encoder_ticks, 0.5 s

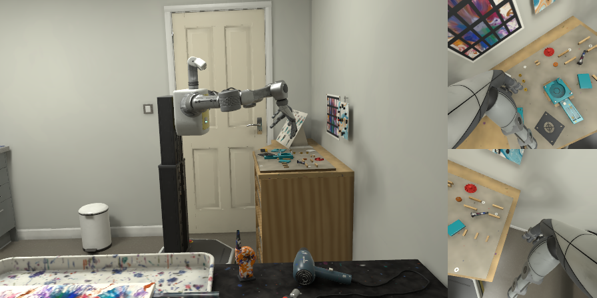R joints 74 68 -60 114 87 -88 72, 602 -246 1134, -44 14 -89, 88 -13 -45, 104, tips 9 -10 133, 25 112 135, 6 113 135, -11 113 131. L joints 61 62 -42 114 81 -100 71, 599 255 1135, -43 -14 -89, -88 -14 45, 104, tips 9 10 133, 25 -112 135, 7 -113 135, -11 -113 131. Torso joints 797. Base. Camera 607 -2367 1437, -15 97 -18, 99 15 -4
2889,2825,1361,3348,3043,1050,2872,104,9,-10,133,25,112,135,6,113,135,-11,113,131,2747,2758,1570,3348,2974,907,2858,104,9,10,133,25,-112,135,7,-113,135,-11,-113,131,797,0,0,2048

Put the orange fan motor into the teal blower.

2885,2832,1364,3352,3044,1053,2869,104,9,-10,133,25,112,135,7,113,135,-11,113,131,2751,2756,1570,3354,2974,904,2866,104,9,10,133,25,-112,135,7,-113,135,-11,-113,131,797,33,77,2116
